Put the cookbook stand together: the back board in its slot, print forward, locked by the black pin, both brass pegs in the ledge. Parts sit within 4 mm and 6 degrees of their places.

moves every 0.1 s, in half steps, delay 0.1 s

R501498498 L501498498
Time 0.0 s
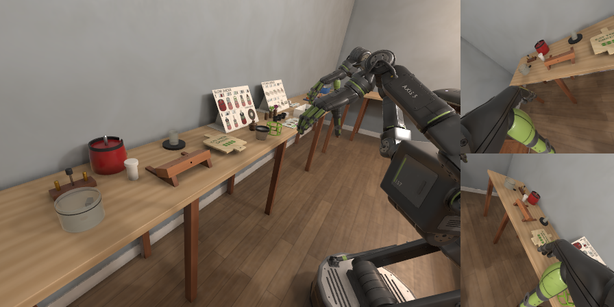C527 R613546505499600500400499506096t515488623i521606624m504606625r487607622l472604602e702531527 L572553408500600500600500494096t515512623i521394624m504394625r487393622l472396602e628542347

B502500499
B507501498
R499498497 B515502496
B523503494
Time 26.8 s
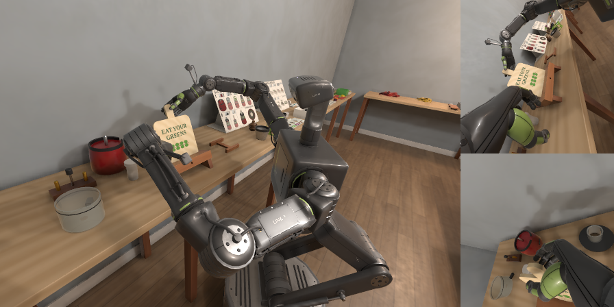C527 R435567484460537416430547554045t515517624i522579625m504575625r488575621l473579609e541551542 L449593401478594527483523404050t515486624i523421626m506421625r490460566l479461560e504585321

hold
Ri500499501
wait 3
R502496501
R503494504
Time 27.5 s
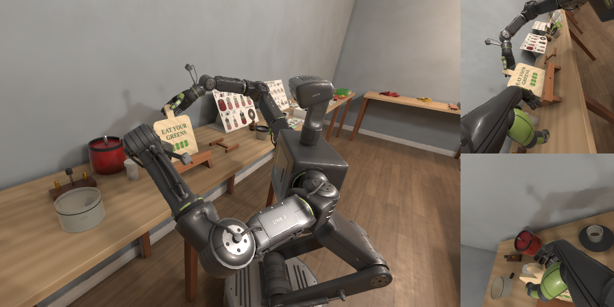C527 R435567484460537416430547554047t515516624i521577626m504577625r487578621l473580609e541551542 L449593401478594527483523404050t515486624i523421626m506421625r490460566l479461560e504585321

R509484518
R516474535
R522468546
R522468546
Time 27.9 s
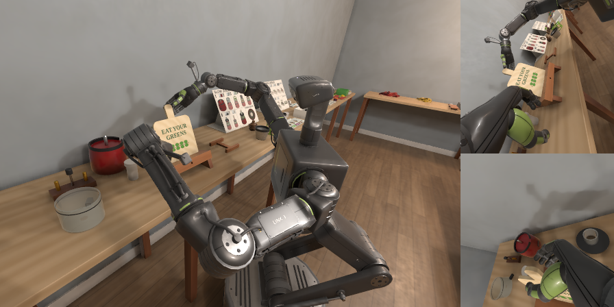C527 R437562491460537416430547554047t515516624i521577626m504577625r487578621l473580609e544552544 L450593401478594527483523404050t515486624i523421626m506421625r490460566l479461560e504585321

R517472538
R511480523
R506490510
hold
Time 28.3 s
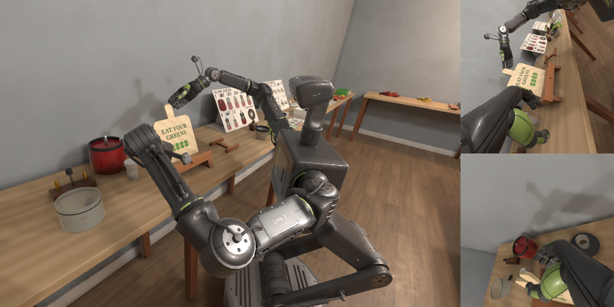C527 R440558497460537416430547554047t515516624i521577626m504577625r487578621l473580609e547554546 L449593401478594527483523404050t515486624i523421626m506421625r490460566l479461560e503585321

hold
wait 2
B500501498
B500504492
B499509484
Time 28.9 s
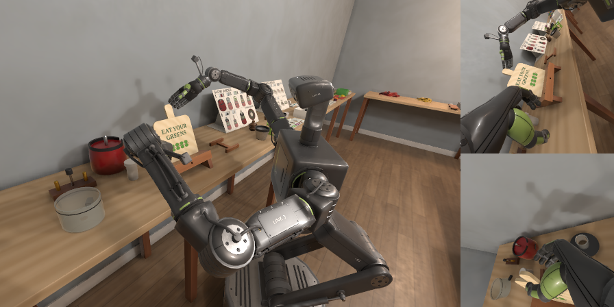C527 R440559498459537416430547554047t515516624i521577626m504577625r487578621l473580609e548554545 L449593402479594527482523404050t515486624i523421626m506421625r490460566l479461560e502585321

B498514475
B498519466
B499524458
B499528450
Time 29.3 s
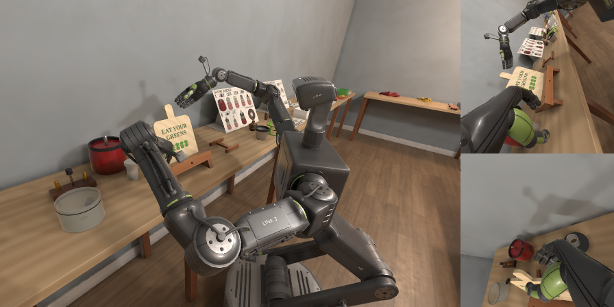C527 R449558503451537421436547561047t515516624i521577626m504577625r487578621l473580609e560553540 L448592407481594529473523407050t515486624i523421626m506421625r490460566l479461560e493585321

B498531444
B498534438
B498537432
B498539428
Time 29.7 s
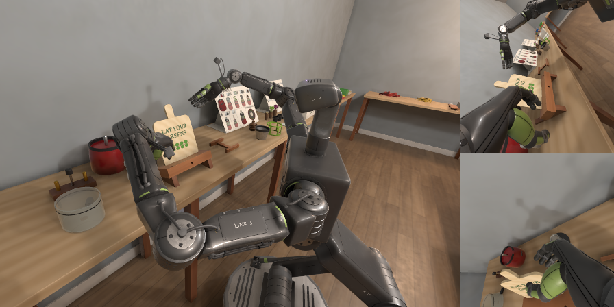C527 R466558511437537431449547572047t515516624i521577626m504577625r487578621l473580609e582554526 L447592416487594532456523413050t515486624i523421626m506421625r490460566l479461560e475585324

B498541424
B499543421
B499544419
B499545419
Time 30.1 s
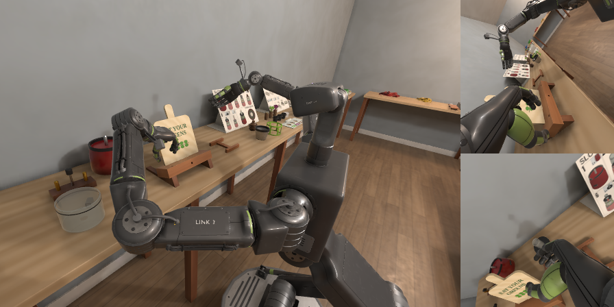C527 R489558517423537448467547582047t515516624i521577626m504577625r487578621l473580609e605554504 L448592429495594534437523426050t515486624i523421626m506421625r490460566l479461560e454585333

B498545420
B498544421
B498542422
B499541425
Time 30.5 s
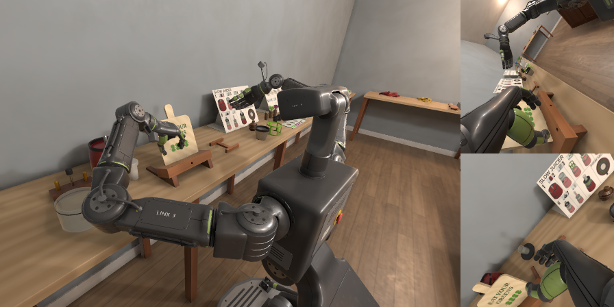C527 R513558516413537468488547588047t515516624i521577626m504577625r487578621l473580609e623554476 L452592441503594534421523444050t515486624i523421626m506421625r490460566l479461560e434585347

B499538430
B498536434
B498533439
B498530446
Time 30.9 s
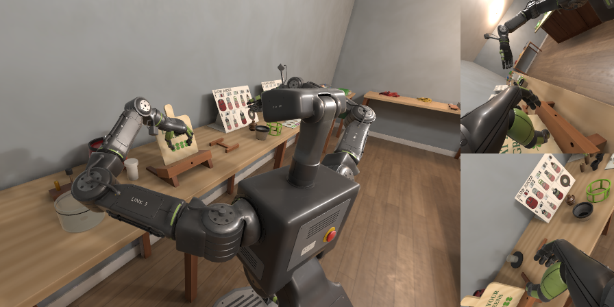C527 R533558512408537487506547588047t515516624i521577626m504577625r487578621l473580609e632554450 L458593451510594533411523461050t515486624i523421626m506421625r490460566l479461560e421585362

B498526454
B499521461
B499517468
B499512477
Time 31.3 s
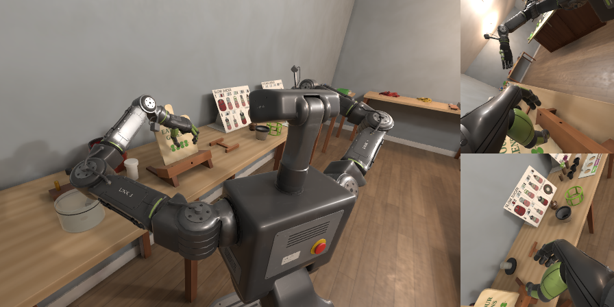C527 R544558507407537498517547587047t515516624i521577626m504577625r487578621l473580609e635554433 L462593456514594531407523473050t515486624i523421626m506421625r490460566l479461560e415585372

B499507486
hold
hold
hold
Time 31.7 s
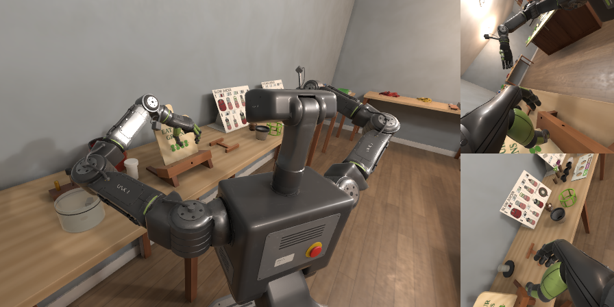C527 R546558506407537501519547586047t515516624i521577626m504577625r487578621l473580609e635554430 L463593457515594531406523475050t515486624i523421626m506421625r490460566l479461560e414585374

hold
hold
R494504490511490496500 L479496489500494500500
R490512484522478491500 L458494481497486501500
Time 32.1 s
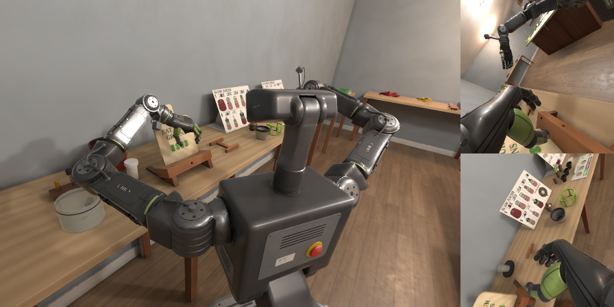C527 R546559505407538499517544588047t515516624i521577626m504577625r487578621l473580609e636554430 L462592456514594531407523473050t515486624i523421626m506421625r490460566l479461560e413585373

R484518479532470485500 L434490472495478502500
R481522475538462481500 L415488464495472502500
R478526469544456479500 L402488460494468504500e478490440
R477530466546454478500 L393492458492466503500e481488439
